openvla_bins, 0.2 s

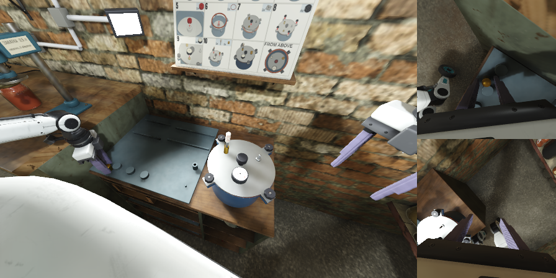R 352 89 329, 0 69 72, 40 66 -64, 80. L -453 124 624, 1 69 72, -37 -67 65, 44. Base. Head 25 46. Camera 567, 0 -69 -72

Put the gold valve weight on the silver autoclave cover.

128 128 128 128 128 128 159 128 128 128 128 128 128 29 128 128 128 128 128
